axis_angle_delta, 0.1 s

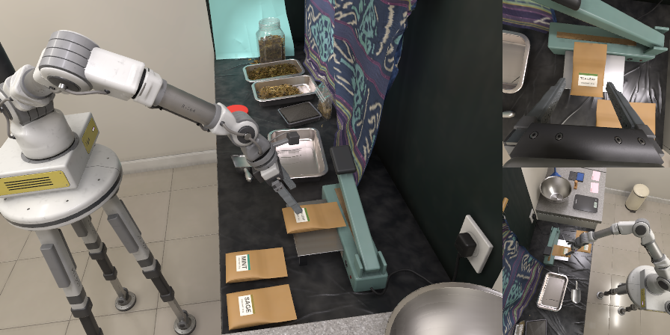R 648 -200 139, 45 -1 -90, 0 -100 1, 80. Camera 545 -879 798, 1 78 -63, 99 -9 -10

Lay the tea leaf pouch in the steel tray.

position: 0.5 -0.3 -1.2
